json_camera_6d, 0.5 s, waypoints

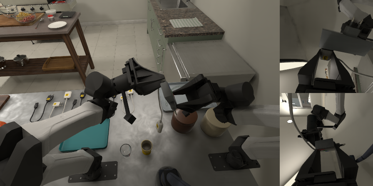R 112 24 453, -92 -2 -39, 18 87 -46, 44. L 65 -36 400, 91 -34 -23, 35 38 85, 34. Camera 640, -3 -67 -74
{"right": {"position": [0.112, 0.024, 0.453], "rotation": [-0.352, 0.491, 0.797, 0.178, 0.871, -0.459], "gripper": 0.044}, "left": {"position": [0.065, -0.036, 0.400], "rotation": [0.206, 0.860, -0.467, 0.353, 0.380, 0.855], "gripper": 0.034}}

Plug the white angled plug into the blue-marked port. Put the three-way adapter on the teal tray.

{"right": {"position": [0.111, 0.022, 0.454], "rotation": [-0.354, 0.495, 0.794, 0.168, 0.868, -0.467], "gripper": 0.034}, "left": {"position": [0.065, -0.035, 0.400], "rotation": [0.201, 0.861, -0.468, 0.352, 0.382, 0.854], "gripper": 0.024}}
